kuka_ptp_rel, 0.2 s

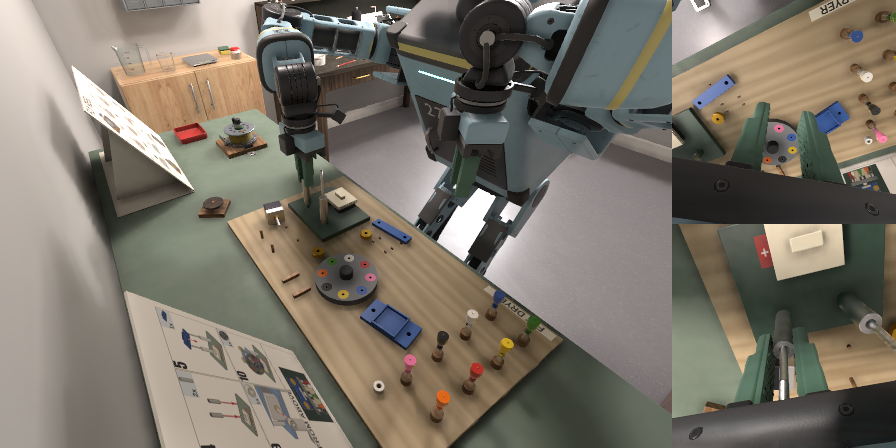R joints 132 25 -102 99 -79 82 -107, 496 -82 106, 0 1 -100, 0 100 1, 17. L joints 153 56 -102 122 115 -94 27, 399 244 227, 0 0 -100, 61 79 0, 26. Torso joints 383. Base. Camera 800 510 522, -42 -65 -64, -83 56 -3

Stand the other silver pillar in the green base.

R: PTP_REL {A1 -1.10, A2 -0.02, A3 -0.58, A4 0.17, A5 -1.17, A6 -0.93, A7 0.25}
R: GRIP(0.0)
